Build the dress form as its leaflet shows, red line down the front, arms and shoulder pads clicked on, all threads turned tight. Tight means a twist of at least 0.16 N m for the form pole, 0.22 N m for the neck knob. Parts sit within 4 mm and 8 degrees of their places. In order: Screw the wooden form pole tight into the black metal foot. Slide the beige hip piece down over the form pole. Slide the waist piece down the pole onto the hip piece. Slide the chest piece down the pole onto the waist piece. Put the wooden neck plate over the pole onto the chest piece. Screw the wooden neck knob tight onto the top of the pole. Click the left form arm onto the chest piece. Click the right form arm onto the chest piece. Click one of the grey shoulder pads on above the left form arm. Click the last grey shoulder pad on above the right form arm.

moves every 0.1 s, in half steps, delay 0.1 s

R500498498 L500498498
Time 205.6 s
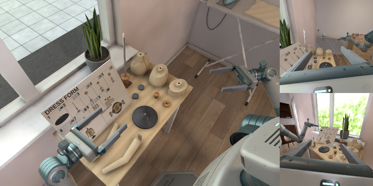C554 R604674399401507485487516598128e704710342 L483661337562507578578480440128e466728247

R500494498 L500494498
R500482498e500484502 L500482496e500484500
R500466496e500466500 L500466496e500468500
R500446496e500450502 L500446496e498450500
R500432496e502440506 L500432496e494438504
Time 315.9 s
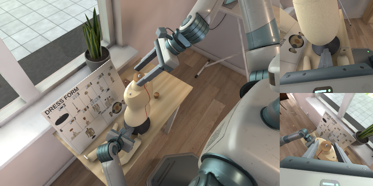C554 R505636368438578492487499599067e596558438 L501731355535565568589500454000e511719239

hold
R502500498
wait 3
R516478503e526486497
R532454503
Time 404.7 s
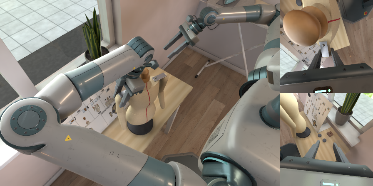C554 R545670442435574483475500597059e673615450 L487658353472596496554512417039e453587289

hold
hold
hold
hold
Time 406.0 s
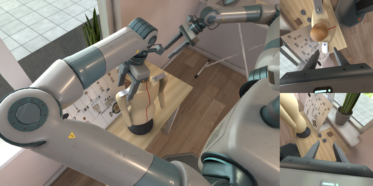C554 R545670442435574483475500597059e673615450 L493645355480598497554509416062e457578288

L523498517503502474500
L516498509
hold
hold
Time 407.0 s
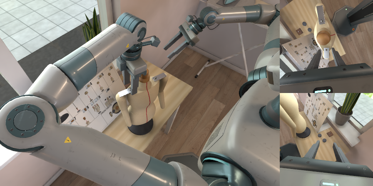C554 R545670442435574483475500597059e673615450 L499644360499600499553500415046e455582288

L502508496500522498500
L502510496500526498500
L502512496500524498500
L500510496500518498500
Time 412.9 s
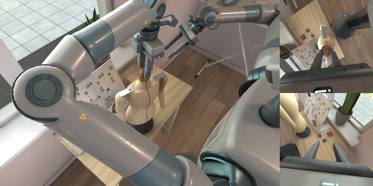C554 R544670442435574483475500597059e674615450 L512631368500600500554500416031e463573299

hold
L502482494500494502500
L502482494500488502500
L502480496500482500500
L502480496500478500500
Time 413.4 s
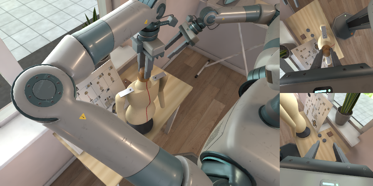C554 R544670442435574483475500597059e673615450 L512631368500600500556500417031e463572299

L502480496500478500500
L502480496500478500500
L502480496502478500500
L502480496502476500500
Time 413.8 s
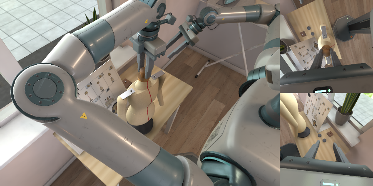C554 R544670442435574483475500597059e673615450 L512631368500600500565500424031e464571298

L502480496502476500500
L500464494500478502500
L500464494500480502500
L500468494500484502500
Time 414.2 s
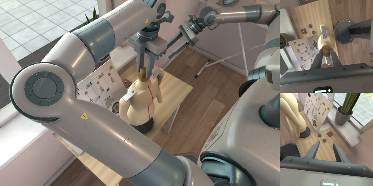C554 R544670442435574483475500597059e673615450 L512631368501600501574500432031e464570297

L502478496500488500500
L502482496500494500500
L502486496
L502490496
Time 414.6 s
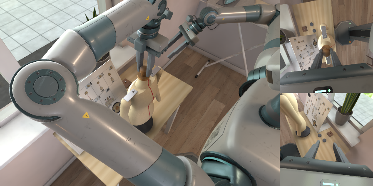C554 R545670442435574483475500597059e673615450 L512629368500600500579500439031e465568297

L502494496
L502496496
L502496496
L502494494
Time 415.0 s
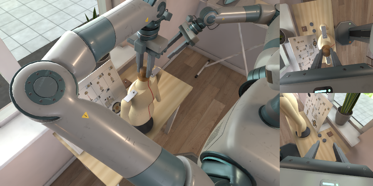C554 R544670442435574483475500597059e673615450 L512631368500600500580500439031e465569297

L502492494
hold
hold
L502482496
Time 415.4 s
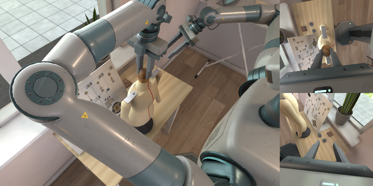C554 R544670442435574483475500597059e673615450 L512632368500600500580500439031e464570297

hold
hold
L502486496
L502488496
L502492496
L502494496
hold
L502496496
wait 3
L500482496
hold
hold
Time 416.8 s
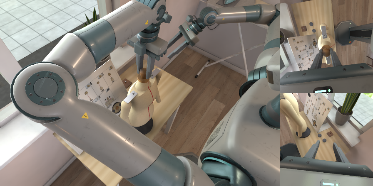C554 R545671442435574483475500597059e673615450 L512633368500600500580500439031e464570298

L502482496
hold
hold
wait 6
L502498496500500500529
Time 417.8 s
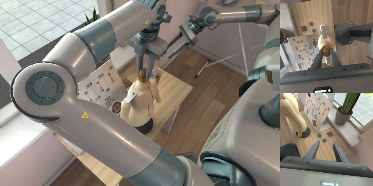C554 R544670442435574483475500597059e673615450 L512632368500600500580500439031e464570298

hold
hold
L498508496
hold
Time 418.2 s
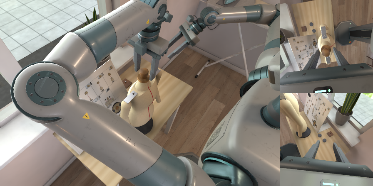C554 R545670442435574483475500597059e673615450 L512632368500600500580500439060e464570298

hold
hold
hold
hold
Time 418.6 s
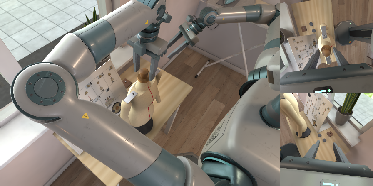C554 R545671442435574483475500597059e673615450 L512632368500600500580500439060e464570298

R490518500500494500500 L500480496
R478540499502484498503 L500458498
R464574501502472498500e433494532 L500424496502498500500
R452596502502464498500 L496404492504496498500
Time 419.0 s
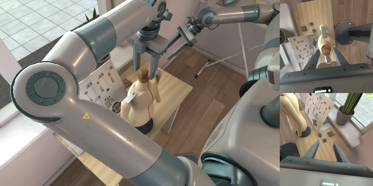C554 R543674442436575481471500596062e671615451 L512629368500600500580500439060e465569297

R446614504500458498500 L473410469510490492500
R442618504502456498500 L446434446516482489500
R440620502502456498500 L419476423521478485500e439528360
R438620500504458498500 L405512409523476485500
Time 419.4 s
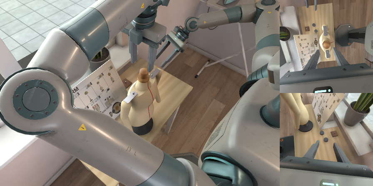C554 R536689443442575469453501588062e656615457 L509617365503600504582500443060e464565290

R438620492502460498500 L403540407522476487500
R441618484502464498500 L405554409522476489500
R445610472502470500500 L409566413520478489500
R451598462502476500500 L411572413520478489500
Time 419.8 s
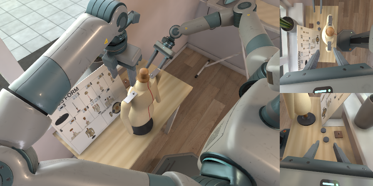C554 R525711442453576456432501574062e636622462 L492622350509598519590500456060e454575264

R459574463e424540501 L413580415522478489500e480604335
R469550467 L417586419524476491500e494604336
R483528479 L421594423526474491500e510604338
L424600429526474493500
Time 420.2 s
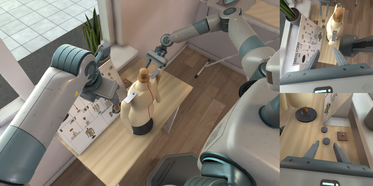C554 R519722437456577453427500568062e623629462 L480633339512594531594500465060e450590238

L426604433528472493500
L426606437530472493500
L426604435532470493500
L424602435532470495500
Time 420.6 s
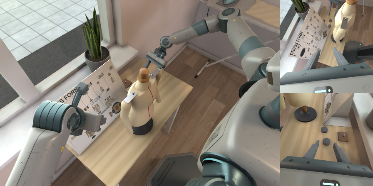C554 R518724436456577453427500568062e621630462 L467652327509587549598500481060e455607214

L424594435530472497500
L426584439528474499500
L440566450522480501500
L455548462516486501500
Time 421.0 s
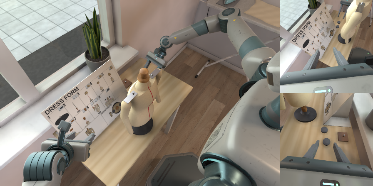C554 R518724436456577453427500568062e621630462 L456665318504579562600499494060e467619193

L475526477
L488512488504496500500
hold
L500500498
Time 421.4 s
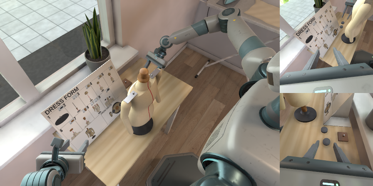C554 R518724436456577453427500568062e621630462 L450671313500574567600500500060e473621186

hold
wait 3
L504498502
R502498500
L506498502
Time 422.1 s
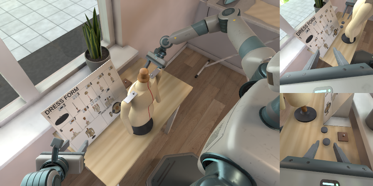C554 R518724436456577453427500568062e621630462 L450672313500574567600500501060e473621186

hold
hold
hold
R492510492
R483524483500498502500
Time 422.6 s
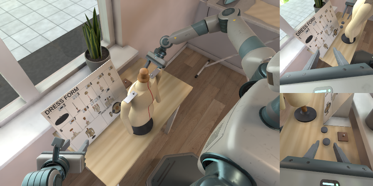C554 R518724436456577453427500568062e621630462 L450672314500574567600500501060e473621186

R471542473
R467550469
R471546469
R479536475
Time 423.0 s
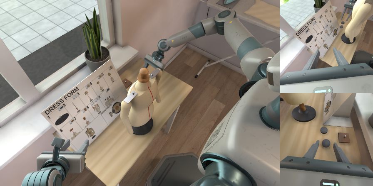C554 R514729433456576452426500567062e617634462 L450672314500574567600500501060e473621186

R489520484
R494510492
hold
hold
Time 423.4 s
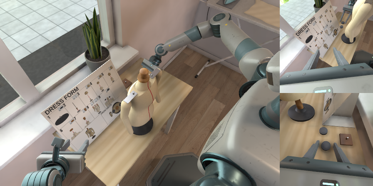C554 R511734430456576452426500567062e613637461 L450672314500574567600500501060e473621186

hold
R502498498500500500460
R502498498500500500460
R502498498500500500460
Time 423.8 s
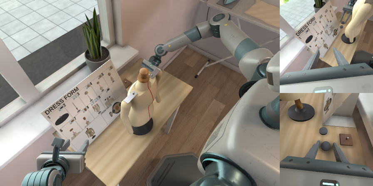C554 R511734430456576453426500567057e613637461 L450672314500574567600500501060e473621186

R502498500
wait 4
R502474500
R502446498
R502408492e516438507
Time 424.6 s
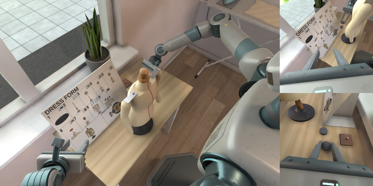C554 R511734429456576452426500567041e613637461 L450672314500574567600500501060e473621186

R505382482500502500500e518420509
R507366472 Le496500504
R507362460
R508360454500502500500
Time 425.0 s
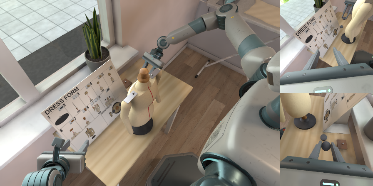C554 R511718428456576453427499568041e616625462 L451672314500574567600500501060e473621186

R510362450
R510362450500504500500
R510360452
R507358456498504500500
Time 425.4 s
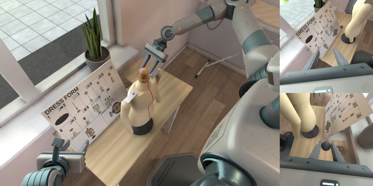C554 R513696421455577454428499569041e621611462 L450672314500574567600500501060e473621186

R507358460e518426487
R507358462e517426485
R507358462500502500500e515426482
R507358458
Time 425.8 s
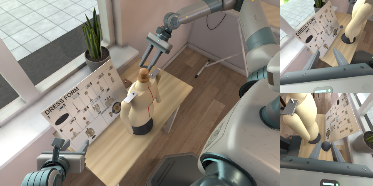C554 R514672414454576455429499571041e625599460 L450672314500574567600500501060e473621186

R508360452500502500500
R510364442
R512370432498502500500e505430476
R515380418498504500500
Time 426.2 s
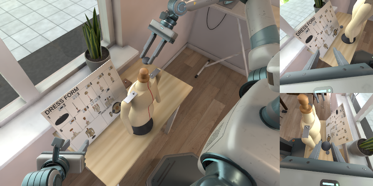C554 R515650406454577456430499572041e628589457 L450672314500574567600500501060e473621186

R515392404
R518412389500504500500
R520438381
R518484397500502500500
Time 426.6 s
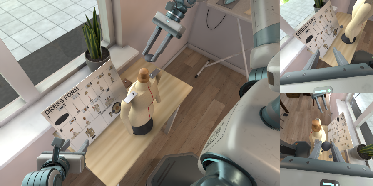C554 R517635394453577456432500573041e628577453 L450672313500574567600500501060e473621186

R515526422e473466483
R510548454
R507550478
R506534492
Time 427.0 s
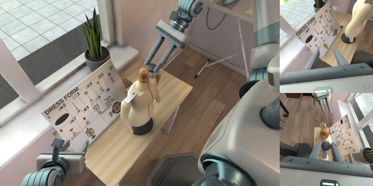C554 R519636379452577457432499574041e624569449 L450672313500574567600500501060e473621186

hold
hold
hold
hold
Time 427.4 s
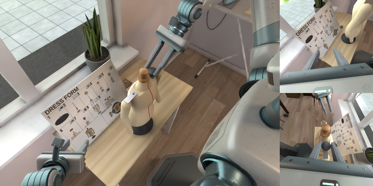C554 R519640379452577457432500574041e623570450 L450672313500574567600500501060e473621186

hold
R504506502
R504514502
R506522502
R504524502
R504524500
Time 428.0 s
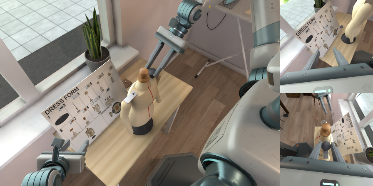C554 R519642379453577457432500574041e623571450 L450672313500574567600500501060e473621186

R504524500
R504524500
R502526500 L502498500
R502522500
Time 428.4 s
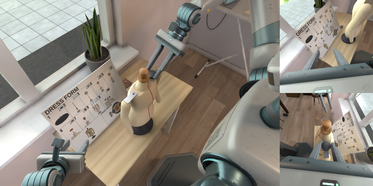C554 R519645379452576457432500574041e622572451 L451671313500574567600500501060e473621186

hold
R502514500
R502508500
R502504500
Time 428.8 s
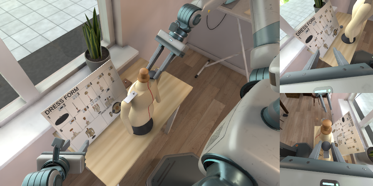C554 R520645379452576456432499574041e622573451 L451671313500574567600500501060e473621186

R502498500
hold
hold
hold
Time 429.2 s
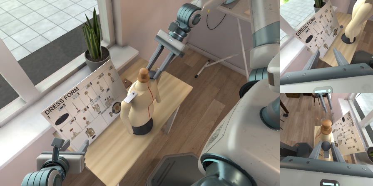C554 R519645379452576456432500574041e622573451 L450672313500574567600500501060e473621186

hold
R502498500500500500517
hold
hold
hold
